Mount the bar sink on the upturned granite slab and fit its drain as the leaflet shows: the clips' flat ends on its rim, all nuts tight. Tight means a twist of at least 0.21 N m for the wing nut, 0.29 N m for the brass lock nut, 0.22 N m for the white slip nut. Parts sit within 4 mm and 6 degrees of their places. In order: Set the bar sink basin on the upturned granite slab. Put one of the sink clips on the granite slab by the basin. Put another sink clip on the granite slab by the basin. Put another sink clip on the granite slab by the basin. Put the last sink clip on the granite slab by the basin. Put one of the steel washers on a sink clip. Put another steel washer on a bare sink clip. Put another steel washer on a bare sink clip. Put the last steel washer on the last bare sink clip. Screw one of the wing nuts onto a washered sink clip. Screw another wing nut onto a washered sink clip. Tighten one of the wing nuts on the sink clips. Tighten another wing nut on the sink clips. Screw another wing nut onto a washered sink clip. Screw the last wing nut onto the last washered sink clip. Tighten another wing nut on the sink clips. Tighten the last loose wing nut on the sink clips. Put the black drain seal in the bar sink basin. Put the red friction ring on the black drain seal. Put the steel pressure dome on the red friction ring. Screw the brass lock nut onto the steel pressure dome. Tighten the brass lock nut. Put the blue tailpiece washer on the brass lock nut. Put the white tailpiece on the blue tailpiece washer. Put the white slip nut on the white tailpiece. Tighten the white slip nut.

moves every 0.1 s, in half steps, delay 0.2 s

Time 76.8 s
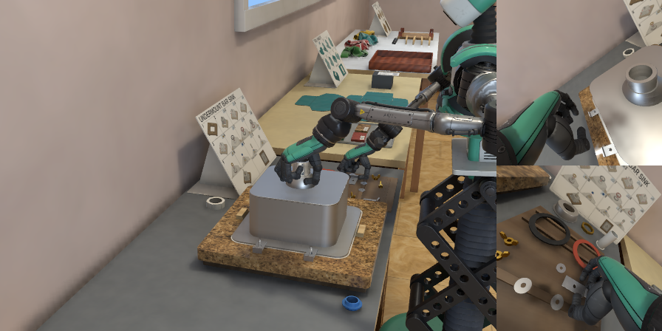C521 R592684697500600499407500536015t517526606i517568608m506543575r490540566l478539560e675605742 L531629556500600500597500477013t517473606i517433607m507457574r491460566l479461560e623575499

R502512501t501501501
hold
hold
R501508503
R500506504t501502502i500497500
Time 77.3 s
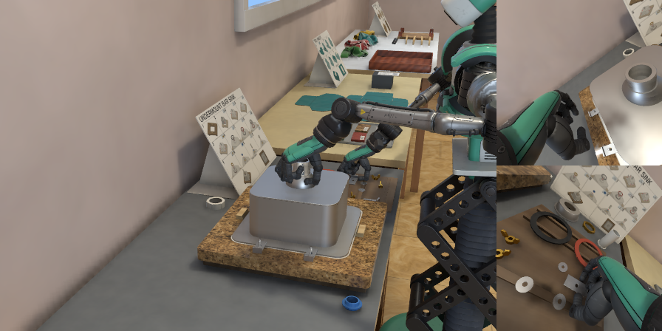C521 R592684697500600499407501535014t516527605i517568608m506543575r490540566l478539560e675605742 L531629556500600500597500477013t517473606i517433607m507457574r491460566l479461560e623575499

Rt501507501i501491500
R499506502t501506501i500499500
Rt501504499i501497498m500500498r500500499l501501499
Rt501506497i501494496m500500497r500500497l501500497 L499500502
Rt501507497i501491496m500500497l501500497
Rm500500497r500500497l501500497
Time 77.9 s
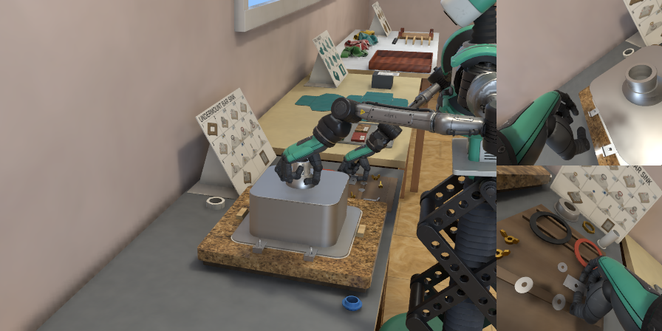C521 R592684697500600499407501536010t517529606i518564608m506543573r490540564l479539559e675605742 L531629556500600500597500477013t517473606i517433607m507457574r491460566l479461560e623575499

R502500501t501508497m500500497r500500497l501500497
R501498503m500500497
R501490503m500500497r500500497l500500498
R500482500i502491496m500500497l500500498e498488506
R500472500
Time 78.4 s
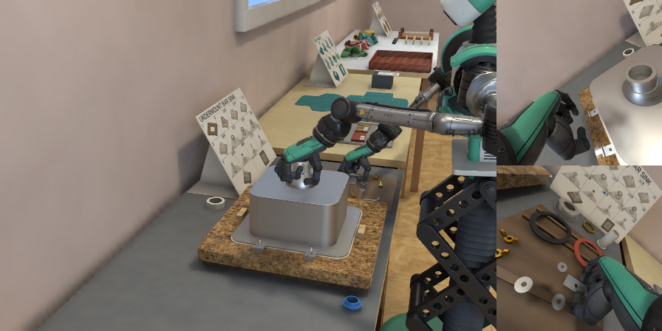C521 R592684697500600499407500536009t517530606i518564608m506543568r491540560l479539554e676605742 L531629556500600500597500477013t517473606i517433607m507457574r491460566l479461560e622575499

R500466500m500500497r499501498l500501498
R500466500
R500472500
R500484500m500501498r500501499l500501499
hold
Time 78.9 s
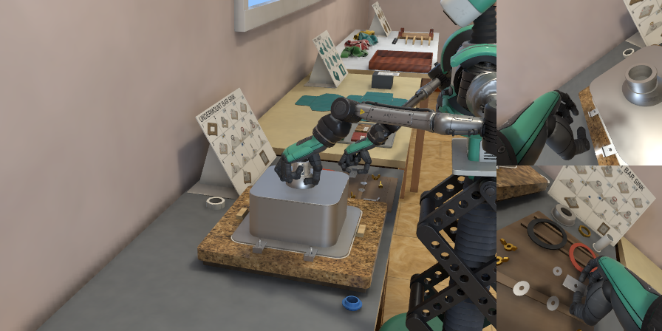C521 R592677697500600499407500536009t517530606i518564608m506544564r490540557l479540552e676601744 L531629556500600500597500477013t517473606i517433607m507457574r491460566l479461560e622575499

hold
Rt501509496m500501500r500502499l500501499
hold
R493496491
R477492476500498500500
R459486458500494500500
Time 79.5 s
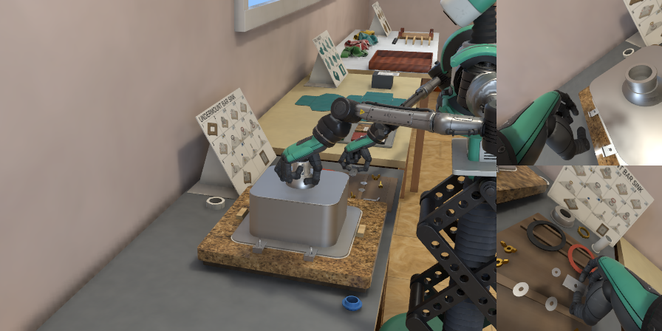C521 R592676697500600499407500536010t518530606i518564608m506545563r490543556l478542550e676601744 L531629556500600500597500477013t517473606i517433607m507457574r491460566l479461560e622575499

R441482442500492500500
R431480431500492500500e423550467
R425478424500492500500e412548460
R422476421500492500500e409544453
R423474419500492500500e409538446
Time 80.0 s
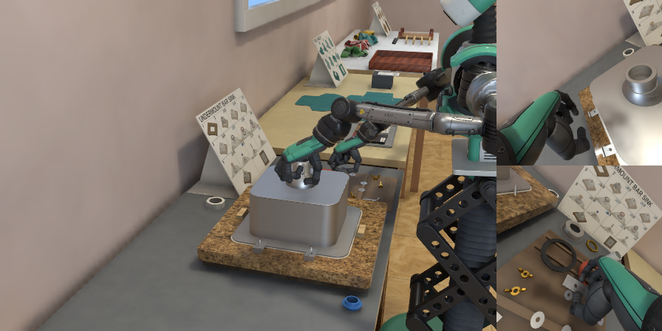C521 R577672683500600499405500530010t518530606i518564608m506545563r490543556l478542550e660612737 L531629556500600500597500477013t517473606i517433607m507457574r491460566l479461560e622575499

R423474419499492502500e411528443
R422476421500492500500
R422476421500492500500
R422474421501492503500
R422474421501492503500
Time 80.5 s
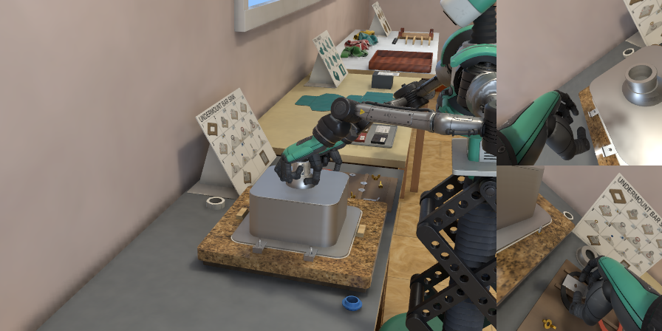C521 R558666663501600499403501524010t518530606i518564608m506545563r490543556l478542550e638619723 L531629556500600500597500477013t517473606i517433607m507457574r491460566l479461560e622575499

R424476422499492502500e426490427
R430480429499492502500e434486433 Le502506501
R442490440499494502500e450486441
R457502457500496500500
R469508470499496502500
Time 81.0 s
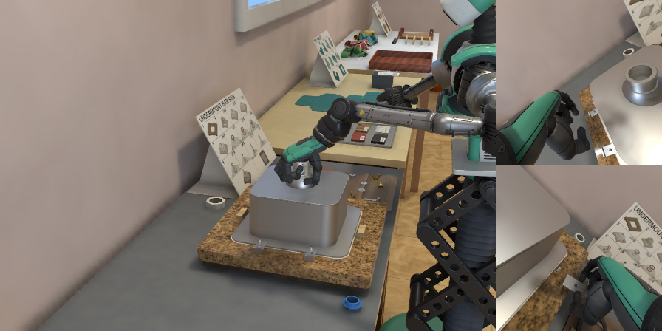C521 R540661644500600500402501517010t518530606i518564608m506545563r490543556l478542550e621618705 L531629556500600500597500477013t517473606i517433607m507457574r491460566l479461560e623576499

R483510484
R494506493
hold
hold
hold
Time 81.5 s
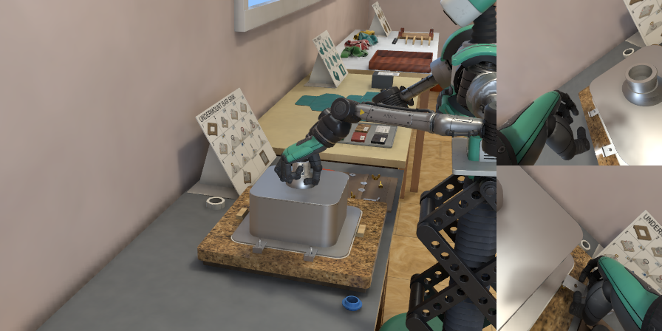C521 R535663640500600500401500515010t518530606i518564608m506545563r490543556l478542550e618617700 L531629556500600500597500477013t517473606i517433607m507457574r491460566l479461560e623576499

R497504497500508500500
R494508493500516500500
R493512491500520500500
R493512491500520500500
R496510494
R499506497
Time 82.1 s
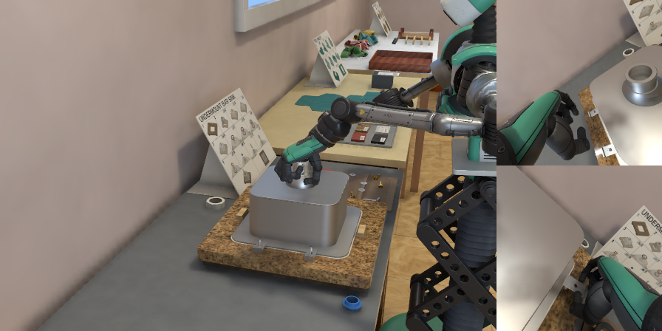C521 R534665639500600499403500526010t518530606i518564608m506545563r490543556l478542550e617618695 L531629556500600500597500477013t517473606i517433607m507457574r491460566l479461560e622576499

R499504502
hold
hold
R501498498
hold
